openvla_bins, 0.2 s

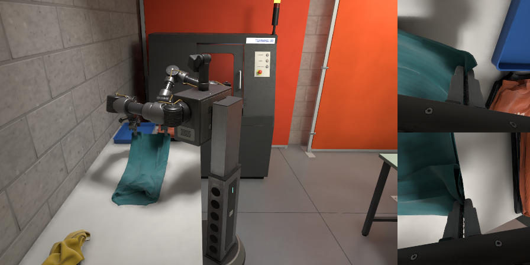R -236 10 1939, 0 75 66, 3 -66 75, 4. L -458 6 1945, 0 75 66, 3 -66 75, 4. Base. Camera 934, 1 -92 -39

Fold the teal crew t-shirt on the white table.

129 103 131 142 128 128 9 128 104 132 141 128 127 12 128 128 128
